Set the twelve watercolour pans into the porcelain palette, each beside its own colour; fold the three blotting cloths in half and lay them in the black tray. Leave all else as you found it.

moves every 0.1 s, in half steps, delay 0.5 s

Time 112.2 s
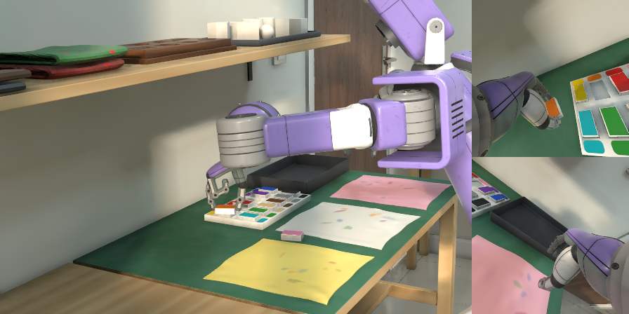C513 R586612738500600500415500552061t515509625i524585625m506585625r490540566e682562713 L491619641500600499598500479026t515481624i515425625m506455563r490458556e502564560

L506522541502516499500
L501524513
L500516500
L499506498
L500504500
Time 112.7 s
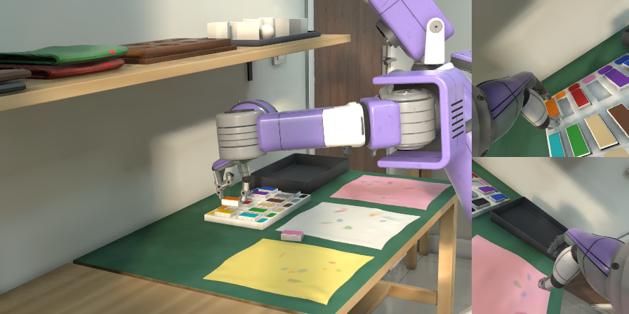C513 R586612738500600500415500552061t515509625i524585625m506585625r490540566e682562713 L495620664500600499587500451026t515481624i515425625m506455563r490458556e501564576

L500502500
hold
hold
hold
hold
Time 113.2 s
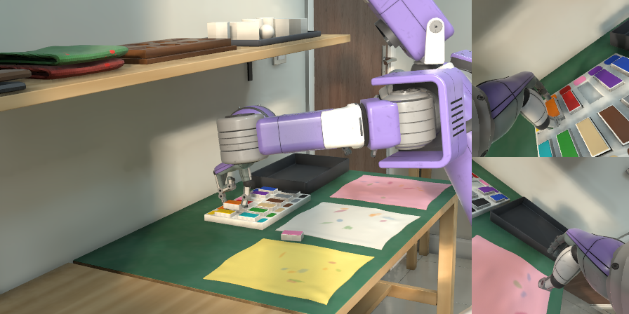C513 R586612738500600500415500552061t515509625i524585625m506585625r490540566e682562713 L495624667500600500585500448026t515481624i515425625m506455563r490458556e502567579

hold
L499502498
L499504498
L501506497
L500506500
L500506500
L501506502
hold
L500502500
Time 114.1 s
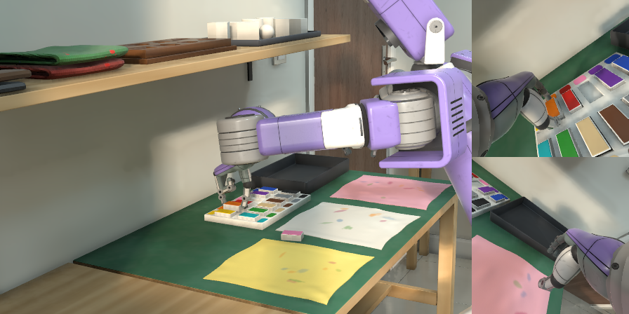C513 R586612738500600500415500552061t515509625i524585625m506585625r490540566e682562713 L495625666500600500585500448026t515481624i515425625m506455563r490458556e502567579

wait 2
Lt501494499i501506499
Lt500499500i500501500
Lt500501500i500499500
Lt500501500i500498500
Lt500502500i500497500
Lt500502500i500497500
Lt500504500i500495500
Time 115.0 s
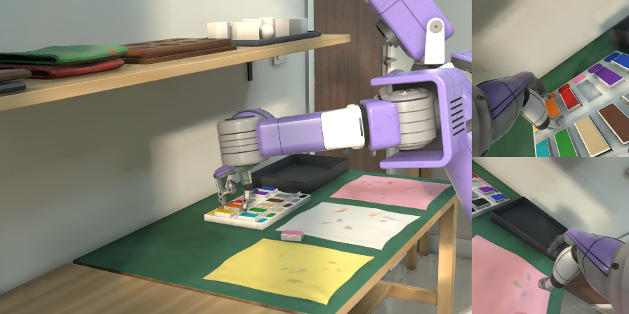C513 R586612738500600500415500552061t515509625i524585625m506585625r490540566e682562713 L495626666500600500585500448027t515482624i515425625m506455563r490458556e502568579

Lt500503500
Li500496500
hold
hold
hold
R484502487 L500480500
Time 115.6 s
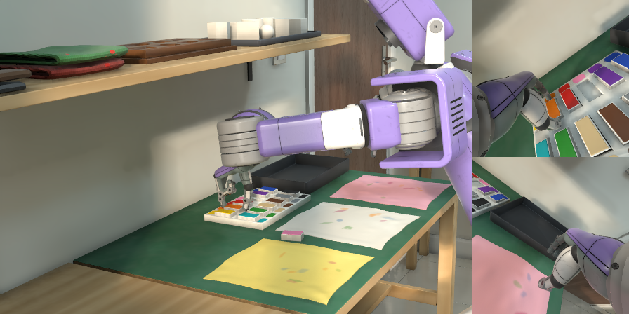C513 R586612738500600500415500552061t515509625i524585625m506585625r490540566e682562713 L495627666500600500585500448032t515485624i515422625m506455563r490458556e502568579

R463506472500498500500 L498460494e497476493
R443510456500496500500 L489456474i500501500m500501504r500501503e496468474
R430512447500496500500 L481468449m500500506r500501505
R422512442500494500500 L472480427m500500506r500502506
R422512442500494500500 L468490418t500501500m500500506r500501506
R424512441500496500500 L467496414m500501505r500501505
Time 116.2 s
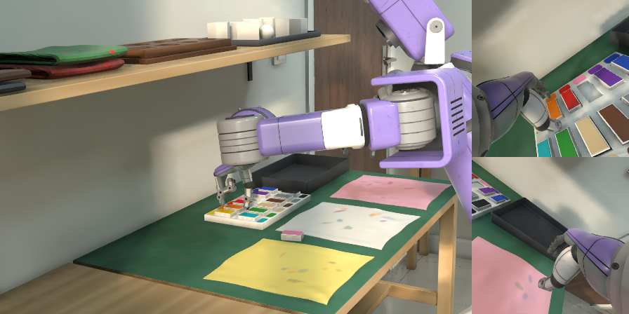C513 R584613736500600500415500552061t515509625i524585625m506585625r490540566e681562714 L495624666500600500585500448036t515487624i515418625m506455563r490458556e502568579

R423514439500496500500i500499500e401482532 L466496412i500499500
R429510438500494500500m500499500e401480523 L467496414r500500502
R433508432 L466496412t500501500m500500501
R444506423501496502500 L466496412i500499500e530490416
R452504416501494502500 L466494412t500501500i500499500e534488421
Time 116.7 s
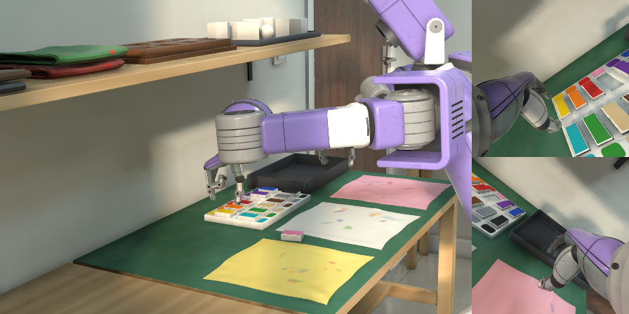C513 R566616722500600500413501548061t515509625i524585625m506585625r490540566e664558724 L489618651500600500585500448035t515488624i515419625m506456571r490460563e501563565

R458502414500494500500t500501500 L467496414t500501500e538492424
R460502413500494500500 L467498414t500501500i500499500e541496427
R458502409 L466494412t500501500e544498434
R459502411500496500500t500499500i500499500 L466496412t500501500i500499500e544494439
R457502412500494500500t500501500 L466496412t500501500
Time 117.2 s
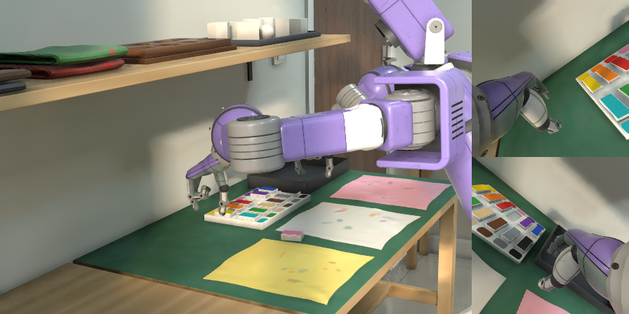C513 R549618705500600500411500545060t515509625i524584625m506584625r490540566e638554730 L480616628500600500585500448036t515489624i515418625m506456574r490460566e507561541

R460502413t500499500 L467496416
R460500413498496501500t500505500i500497501m500498500r500500499 L474496433
R461504410498494501500t500501500i500500501m500499500r500501500 L482498451
R467502410500494500500r500501500 L490498476
R479502407500494500500i500501500r500500501
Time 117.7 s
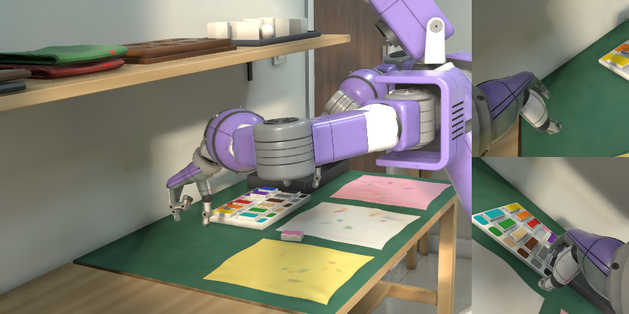C513 R538619682501600500409500541060t515509625i524584625m506584625r490540566e613553727 L472616606500600500585500448038t515490624i515417625m506456574r490460566e518560523

R491502406e429500443
R497502404500496500500 L500500500
R501502402500494500500
R502504400500494500500
R502502400500494500500
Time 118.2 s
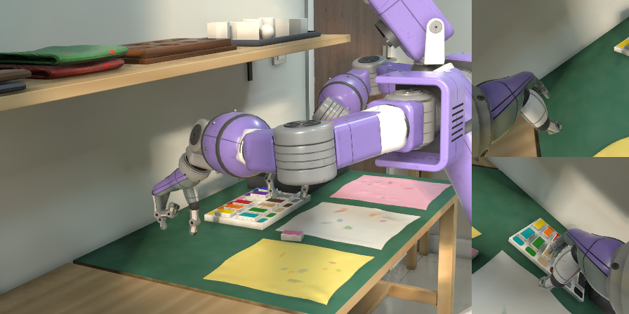C513 R528619659500600500407500537057t515511625i524583626m506583625r490541566e589555716 L466615593500600500585500448039t515490624i515416625m506456574r490460566e525560515

R500502407
R501510435500496500500t500505500i500498500m500497500r500500499
R500518463t500500499i500501500m500499500e483526475
R499516487t500504500i500498500m500498500e494526492
R499508498t500498500i500500499m500501500
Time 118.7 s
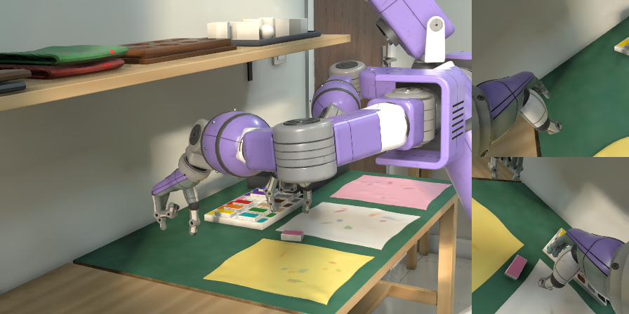C513 R528620633501600500406500533057t515511625i524583626m506583625r490540567e571557699 L466615593500600500585500448039t515490624i515416625m506456574r490460566e525559515

R500502500
Ri500501500
R500502500
R500502500
hold
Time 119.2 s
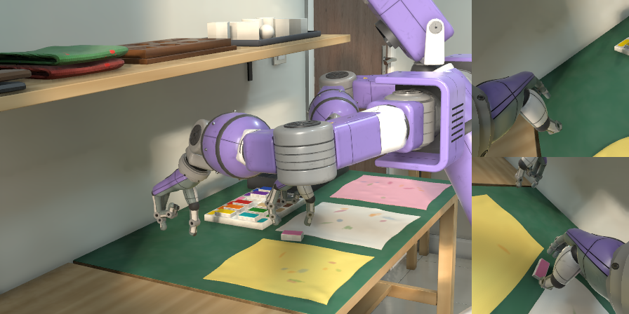C513 R528622621501600500405501531054t515513624i524582626m506581625r490540566e564561687 L466615593500600500585500448039t515490624i515416625m506456574r490460566e525560515

hold
R500510500e502514504
R500520500e503528501
R500526500
R500524500
R500520500
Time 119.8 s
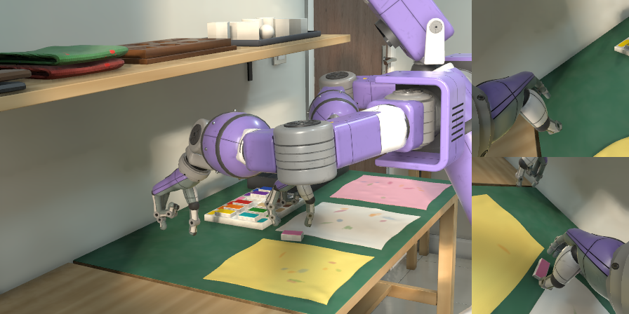C513 R528623621501600500405501531056t515511625i524583626m506582625r490540566e564562687 L466615593500600500585500448039t515490624i515416625m506456574r490460566e525560515

R500516500
R500510500
hold
hold
Rt500503500i500498500m500497500
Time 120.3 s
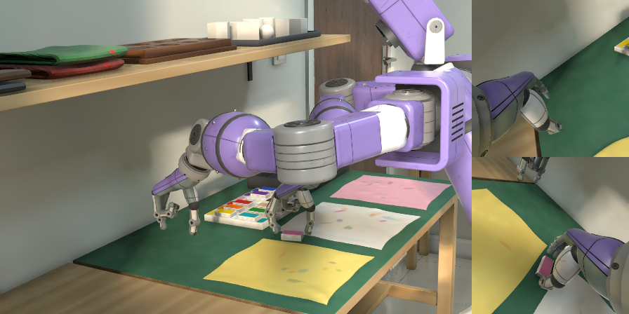C513 R528628621501600500405501531056t515511625i524583626m506582625r490540566e564566687 L466615593500600500585500448039t515490624i515416625m506456574r490460566e525560515

Rt500505500i500495500m500495500
hold
Rt500504500i500495500m500495500
Rt500504500i500495500m500495500
Rt500504500
Rt500501500i500499500m500499500
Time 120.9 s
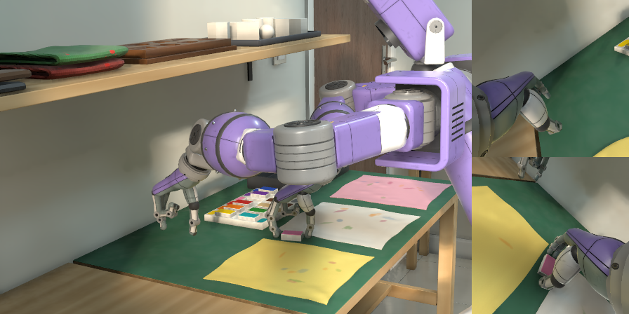C513 R528630621501600500405501531054t515512625i524582626m506581625r490540566e564568687 L466615593500600500585500448039t515490624i515416625m506456574r490460566e525560515

Rt500506499i500498499m500498499r500500499
Rt500511498i500496499m500496499r500500497
Rt501512498
Rt501512498i499494499m500494498r500500497
Ri499493499m500493498r500500497
hold
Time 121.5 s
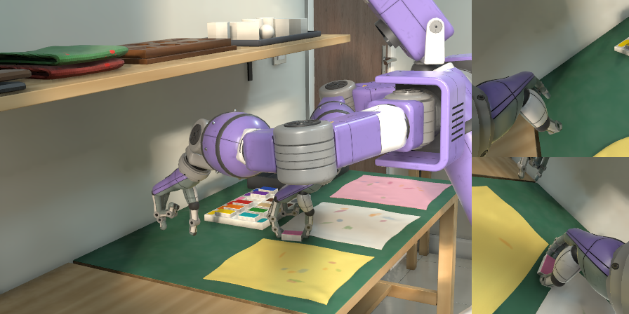C513 R528630621501600500405501531044t515517625i524575626m506575626r490540566e564568687 L466615593500600500585500448039t515490624i515416625m506456574r490460566e525560515

Rr500500497
hold
R500496500r500501497
R500478500
R498462505
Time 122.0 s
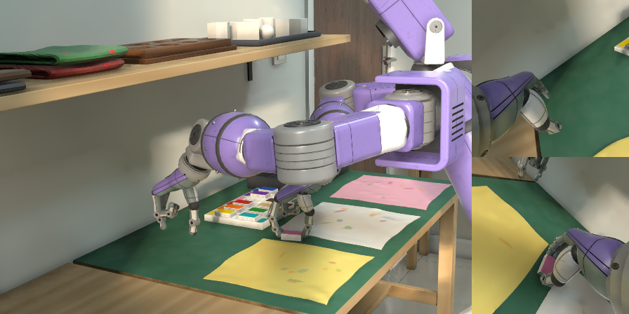C513 R528630621501600500405501531042t515518624i524575625m507575625r490540562e564568687 L466615593500600500585500448039t515490624i515416625m506456574r490460566e525560515

R492458527500504500500r500501498
R483464553500506500500
R475474575500508500500
R471484588500510500500
R471490592500510500500
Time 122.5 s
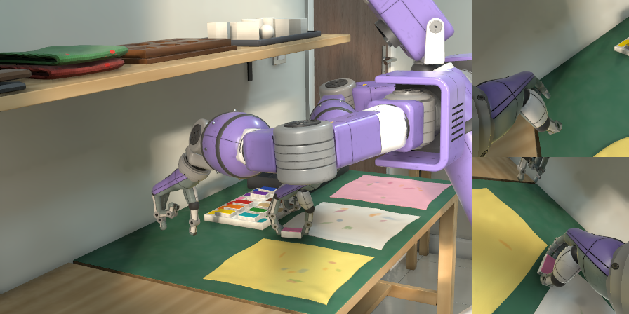C513 R528627621500600500405500531041t515518624i524575625m507575625r490541557e564567687 L466615593500600500585500448039t515490624i515416625m506456574r490460566e525560515

R472490589500510500500
R470492590500510500500
R470496590501510502500
R468500591501510502500
R470504590500510500500
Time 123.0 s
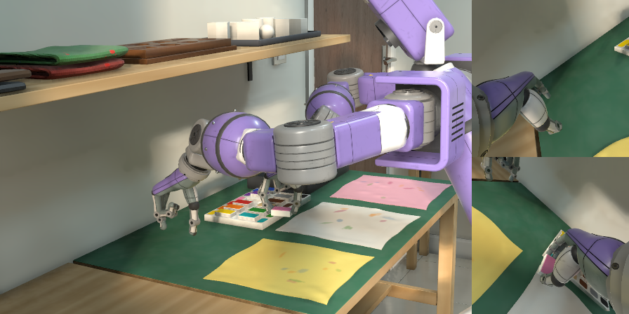C513 R522620638501600500407501537041t515518624i524575625m507575625r490542556e570561698 L466615593500600500585500448039t515490624i515416625m506456574r490460566e525560515

R470506590500508500500
R471508592500508500500
R471508592500510500500
R474510584500510500500
R481518558501506502500
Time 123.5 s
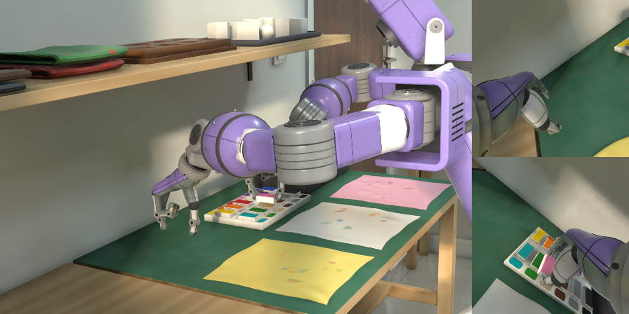C513 R515619661500600500411500545041t515518624i524575625m507575625r490542556e581559710 L466615593500600500585500448039t515490624i515416625m506456574r490460566e525560515

R490524528
R496520506
R500510500
R500504500
R500502500
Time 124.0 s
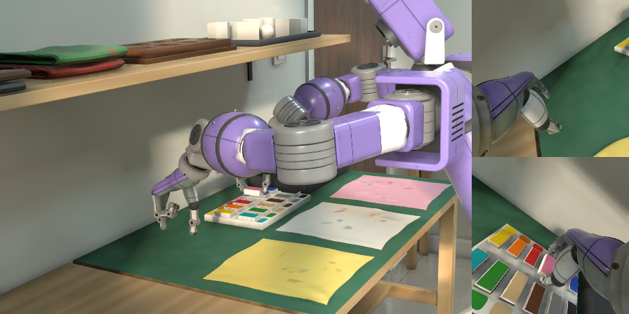C513 R508621684501600500414501552041t515518624i524575625m507575625r490542556e588560716 L466615593500600500585500448039t515490624i515416625m506456574r490460566e525560515

R500502500
hold
hold
hold
hold
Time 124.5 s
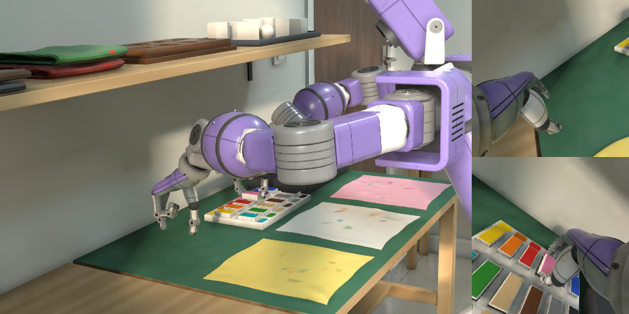C513 R507625686500600500414500552041t515518624i524575625m507575625r490542556e589562716 L466615593500600500585500448039t515490624i515416625m506456574r490460566e525560515

R499502498
R501504497
R501506497
R500506500500502500500
R500506500
R500506500
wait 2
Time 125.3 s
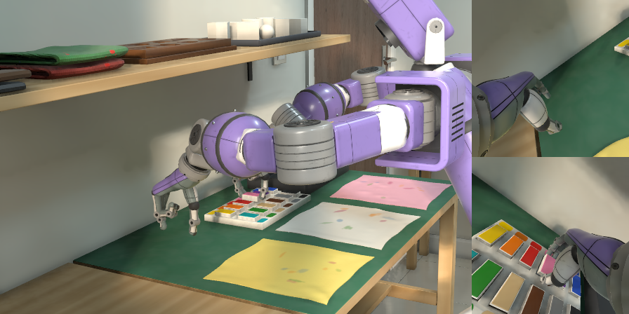C513 R507625685500600500414500552041t515518624i524575625m507575625r490542556e589562716 L466615593500600500585500448039t515490624i515416625m506456574r490460566e525560515

hold
Rt501506500i500497500m500497500
Rt500499500i500499500m500499500
Ri500501500m500501500
Rt500498500i500502500m500502500
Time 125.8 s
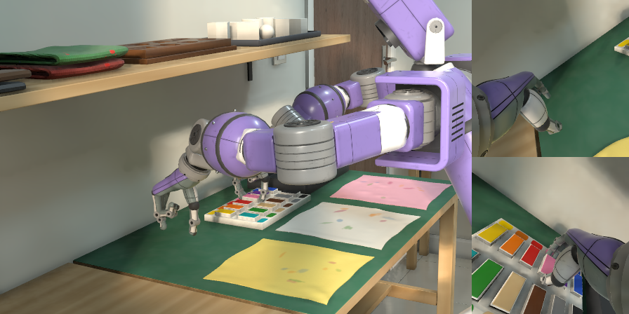C513 R507626685500600500415500553041t515518624i524575625m507575625r490542556e589563716 L466615593500600500585500448039t515490624i515416625m506456574r490460566e525560515

Rt500498500i500503500m500503500
Rt500497500i500503500m500503500
Rt500497500m500504500
Rt500497500
hold
Rt500498500
Rt500500499
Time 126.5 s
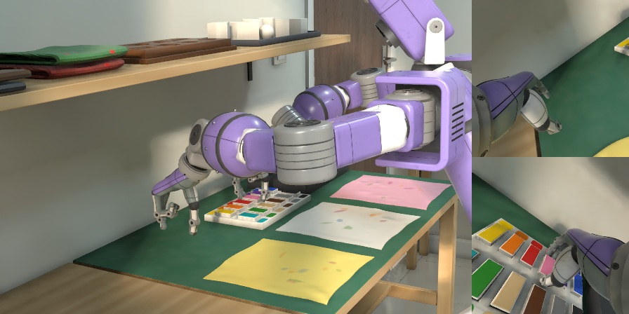C513 R507626685500600500415500553047t515516624i524578625m507577625r490542556e589563716 L466615593500600500585500448039t515490624i515416625m506456574r490460566e525560515

Rt500501500
Rt500501500
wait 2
Lt500501500i501498500m500500501
Lt500506501i502493501m499499512
Lt500513501i505486501m498486535
Lt500518499i506482499m499463547
Lt500516498i506488499m501442538
Rm500500499 Li505492498m502456518
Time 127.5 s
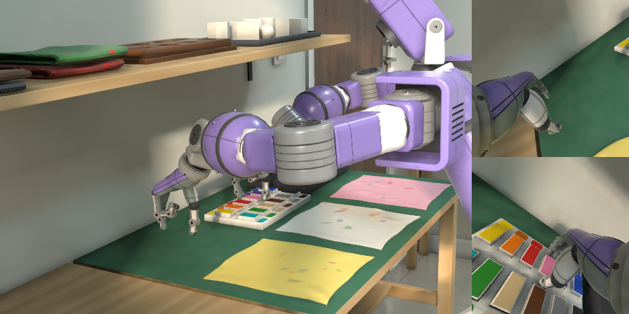C513 R507627685500600500415500553051t515513624i524579625m507580625r490542556e589563716 L466615593500600500585500448039t515490624i515416625m506456574r490460566e525560515

Lm501472502
Lm500488499
Rm500500501
hold
hold
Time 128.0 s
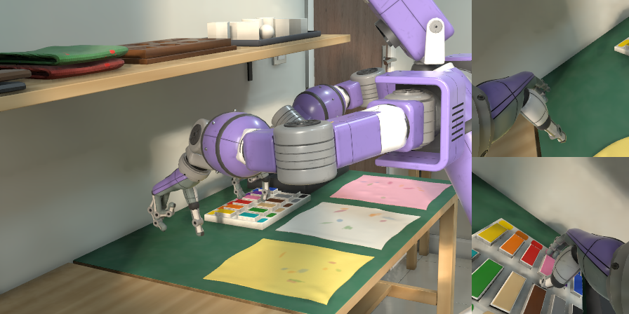C513 R507627685500600500415500553051t515513624i524579625m507580625r490542556e589563716 L466615593500600500585500448090t515510624i522397625m505413626r490460566e525560515

Rm500499500
R500494500 L505502507t500495502i500501500m500505500
R500478500 L516502517
R504466500i500501500r500499502 L530502531500502500500t500493501i500501499m500505500
R517460499r500499505 L542502543m500504500
R536468498r500498508 L549504551t500496500i500497498m500505500
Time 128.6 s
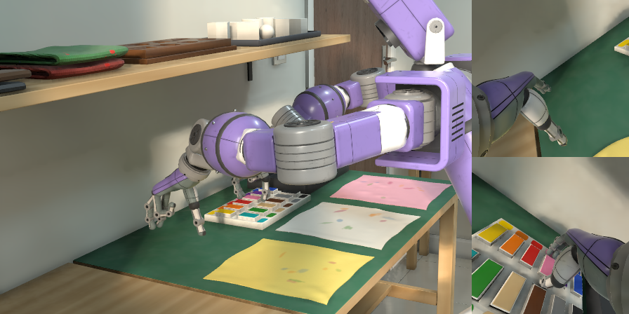C513 R507626685500600500415500553051t515513624i524579625m507580625r490542556e589563716 L466615593500600500585500448096t515512623i524399626m506394625r490460566e525560515

R553484497500502500500r500499506 L553506554501502502500t500497500i500496498m500505500
R566498497r500500505 L553506554t500496500i500494498m500501500
R570502497500502500500r500500503 L553504554500502500500t500499500i501493498m500501500
R570502497500504500500 L551504555t500496500i501498498m500505500
R569502495 L553504554500502500500t500496500i501504498e468500543
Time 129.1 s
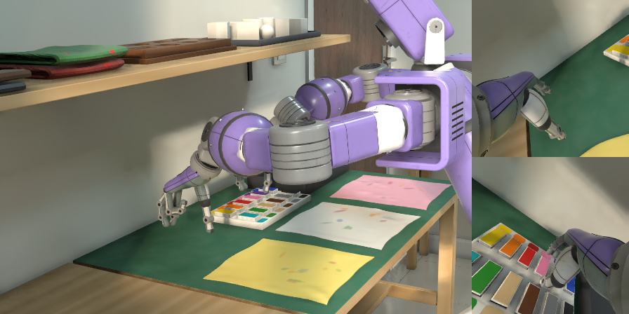C513 R509620685500600500415500553051t515513624i524580625m507580625r490541559e590560717 L473615600500600500585500447087t515504625i523405627m506400625r490460566e524560517

R569502495500502500500 L553506554m500505500
R569502495502502499500 L553504554t500496500i500508499m500505500
R564502497502502499500t500501500i500499500 L553506554500502500500t500496500m500505500
R549500497500502500500e530496509 L551504555i500506500m500505500
R532500498e517492504 L551504555500502500500t500496500i500506500m500505500
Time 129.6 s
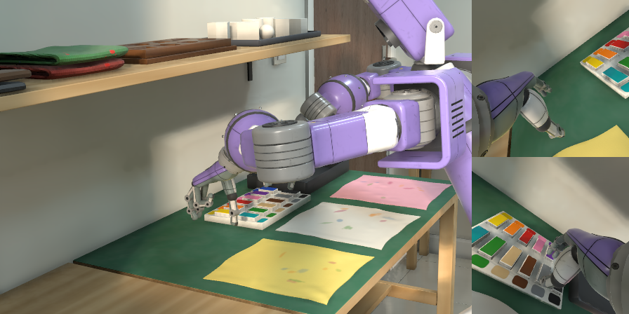C513 R526619684499600500416499555051t515513624i524580625m507580625r490540566e601559723 L487617614499600500584501446081t515500625i524403627m506406625r490460566e517561524

Re504494500 L553504556t500496500
L553506554500502500500i500505500m501505500
L553504554t500496500e476504579
L547504550t500496500i500504500m500504500
L535502537500502500500t500496500
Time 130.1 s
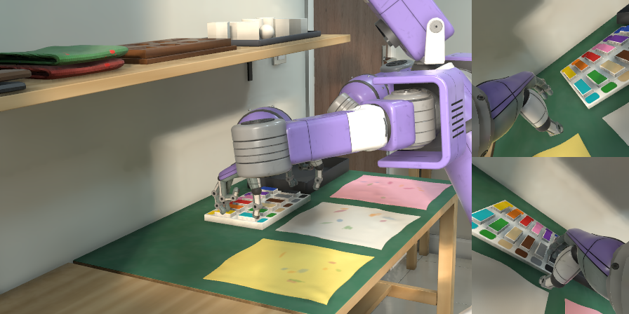C513 R542619683498600501417498556050t515514624i524579625m507580625r490540566e611560727 L500618628499600501584501445066t515494625i524413625m506413625r490460566e509562537

L523504523t499500500i500501500m500501500
L510502509t500495499i500503500m500503499r500500499
Lt500500499i500501500m500501500r500500501
Lt500495500i500503500m500503500r500500499
Lt500501500i500499500m500499500r500500501
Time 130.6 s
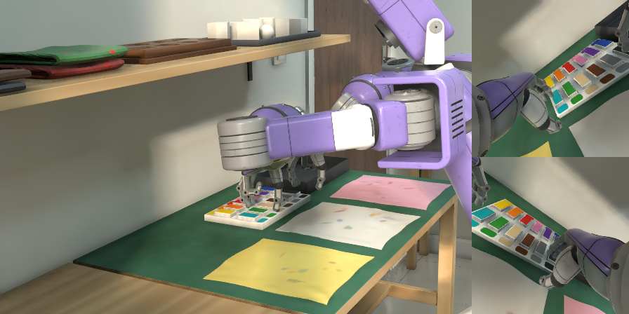C513 R543619683498600501417498556050t515514624i524579625m507580625r490540566e612559727 L513619641499600501583501444054t515488625i524420625m506420625r490460566e502564556

Lm500499500 B497499500
B487498500
B471497500
B456496500
B446495500
B442495500
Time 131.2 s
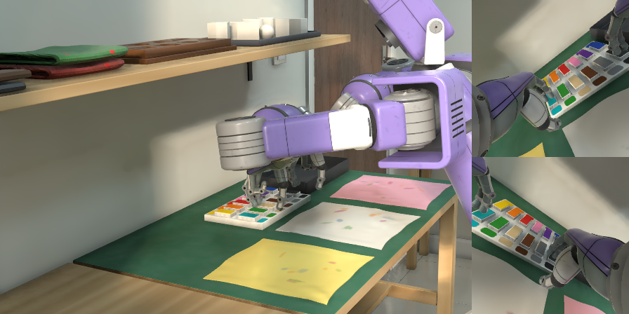C513 R542619683498600501417498556050t515514624i524579625m507580625r490540566e612559727 L515619643499600501583501444047t515484624i524423625m506422625r490460565e502565561

B443495501
B450495501
B461496500
B477498500
hold
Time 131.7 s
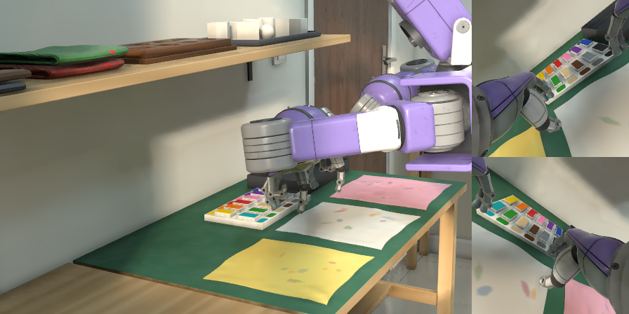C513 R557619675498600501417498556050t515514624i524579625m507580625r490540566e626559719 L529619635499600501583501444050t515486624i524421625m506421625r490460566e516565553

R494504502
hold
hold
hold
hold
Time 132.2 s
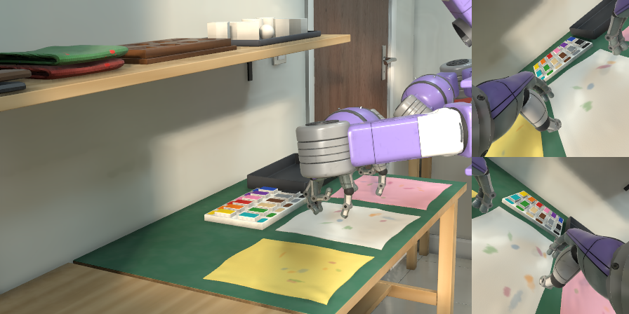C513 R578619664498600501417498556050t515514624i524579625m507580625r490540566e646559708 L550619623498600501583502444050t515486624i524421625m506421625r490460566e536565542

hold
R502518504 L504518505
R503534507 L508534508
R503542507 L505542507
R500538504 L502538504
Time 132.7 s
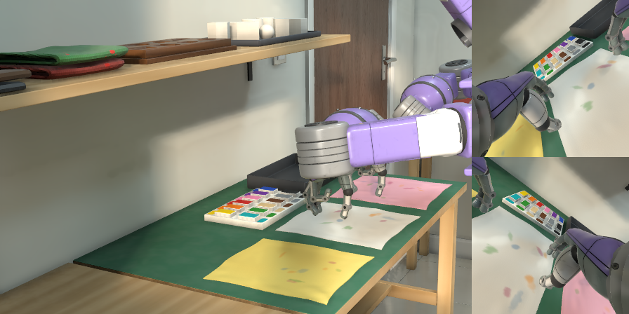C513 R577619664498600501417498556050t515514624i524579625m507580625r490540566e646559708 L550619624499600501583501444050t515486624i524421625m506421625r490460566e536565542

R500530500 L500530500
R500522500 L499522498
R500514500 L500514500
R500510500 L500508500
L500504500
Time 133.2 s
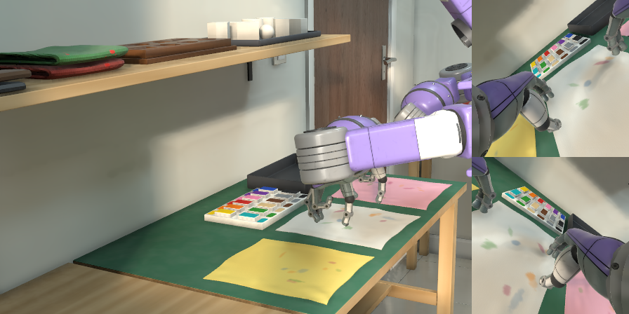C513 R577625665498600501417498556050t515514624i524579625m507580625r490540566e646562708 L550625625499600500583501444050t515486624i524421625m506421625r490460566e536569543

L500504500
R500502500
hold
hold
hold
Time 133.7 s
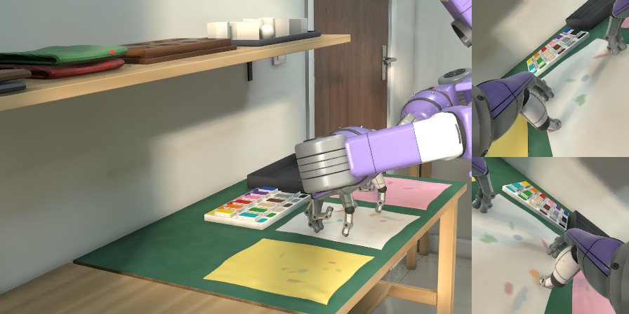C513 R577630665498600501417498556050t515514624i524579625m507580625r490540566e646565708 L550630625499600500583501444050t515486624i524421625m506421625r490460566e537572544

R500504500 L500502500
Lt500499501
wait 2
Rt500503500i500498500m500499500 L500504500t500496500i500502500m500501500
Rt501512499i499494499m499495499r500500498 Lt501488498i499506500m500505499r500500498
Rt501520497i499490499m499491498r500500497 Lt502480496i499510499m500509498r500500497
Rt502523496i499490499m499490498 L498504501501500502500t501496499i500501500m500501500r499500500
Rt500497501i501503501m500502501r500500502 Lt500494499i500504499m500504500r500500499
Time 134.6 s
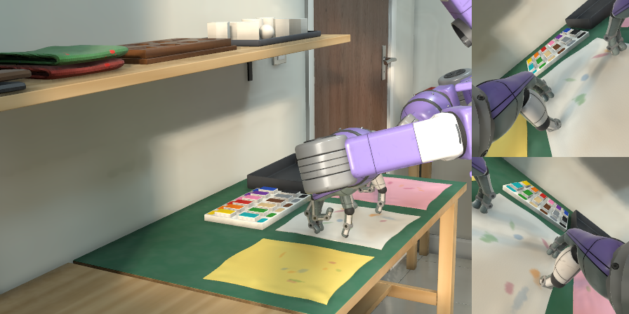C513 R577630665498600501417498556050t515514624i524579625m507580625r490540566e646565708 L550630625499600501583501444049t515486625i524421625m506421625r490460566e537572544

Rt499485502 Lt499511502i501496501m500497502r500500502
Rt499480503i501509501 Lt499511502i501494501m500497501
Rt499483501 Lt499513502i501493501m500496501
Rt499486501i500501500 Lt499512501m500496500
Rt499487500 Lt499512501i500499500
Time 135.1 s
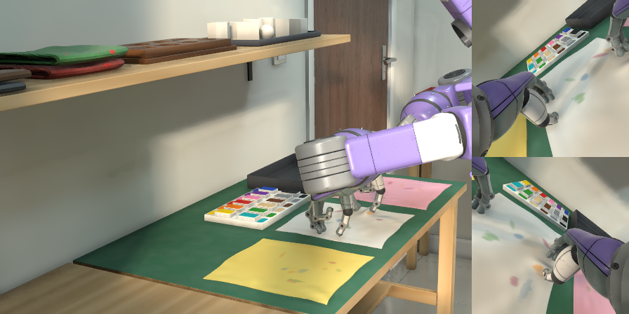C513 R577631665499600501417498556023t516532622i523569624m506570623r490540563e646566708 L550631625498600501583502444031t516473623i523428625m506426624r490460565e537572544

R500500500 L500500500t499512501i500501500m500499500
hold
Lt500509500m500501500
Rt500499500 Lt500505500
Rt500502500 Lt500503500
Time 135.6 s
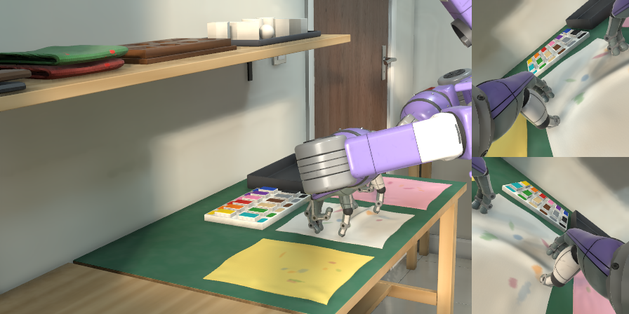C513 R577630665498600501417498556046t515517624i524578626m506577625r490540566e646565708 L550630625498600501583502444043t515480624i524421626m506423625r490460566e537572544

Rt500504501 Lt500501500
Rt500505501 Lt500500499
Rt500506500 L501502497t500499499
R500502500t501507500 Lt500497500i500505500m500504500
Rt501507499 Lt500495500i500506500m500505500
Rt501506500 L500502500t500495500i500506500m500505500
Rt501506499 Lt500495500i500506500m500505500
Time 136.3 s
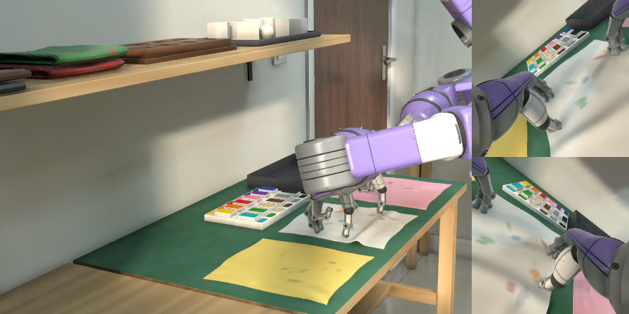C513 R577630665498600501417498556053t514509625i524577626m506577625r490540566e646565708 L550630625498600501583502444051t515488625i524422626m506423625r490460566e537572544

Rt500505500 Lt500495500i500506500m500505500
Lt500494500i499507500m500505500
Rt500503500 Li499507500m500505500
L498502501t500493500i500507500m500505500
Lt500493500i500507499m500505500
